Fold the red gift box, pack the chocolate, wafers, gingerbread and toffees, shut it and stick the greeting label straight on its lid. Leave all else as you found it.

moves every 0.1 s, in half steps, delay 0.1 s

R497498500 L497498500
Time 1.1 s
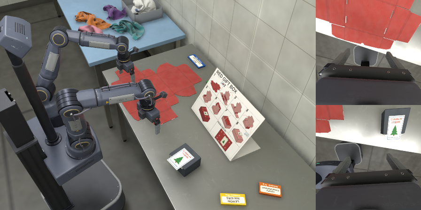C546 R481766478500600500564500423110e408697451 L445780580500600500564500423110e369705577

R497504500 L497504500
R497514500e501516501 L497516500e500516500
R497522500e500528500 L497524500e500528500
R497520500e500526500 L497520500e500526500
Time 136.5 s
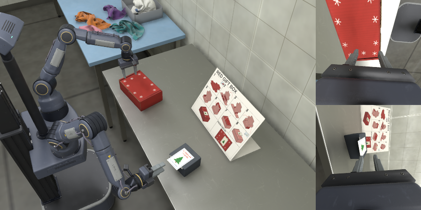C546 R497799443578517560514401511030e426726447 L447795602501600500409501458060e372714595

R531534537500498500500
R539544546
R536540543500498500496
R528524534
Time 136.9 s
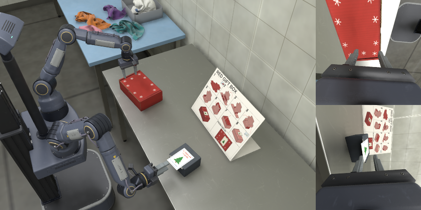C546 R504807450577517561514401511030e432732449 L447795602501600500409501458060e372714595

R526508525500500500494
R523502522
R522500521
R512500513
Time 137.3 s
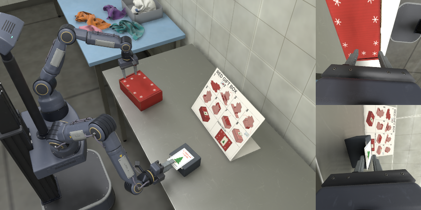C546 R509810456577517561514401510024e435734451 L447795602501600500409501458060e372714595

hold
R497496500
R497496500500500500494
hold
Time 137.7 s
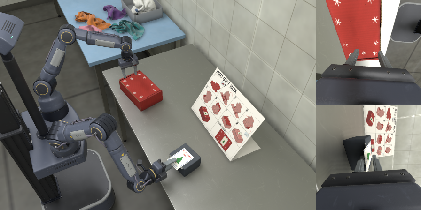C546 R511810457577517561514402510024e435734451 L447795602501600500409501458060e372714595

hold
hold
hold
R497498500500500500494
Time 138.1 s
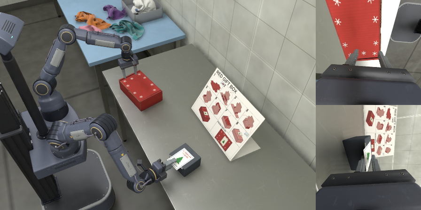C546 R511810457577517561514402510018e435734451 L447795602501600500409501458060e372714595

hold
R499498501499500499496
hold
R499498501500500500497
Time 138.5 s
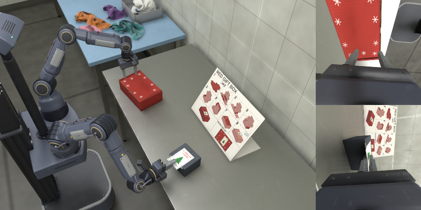C546 R511810456577517561513402511006e435734451 L447795602501600500409501458060e372714595

hold
R499496501
hold
hold
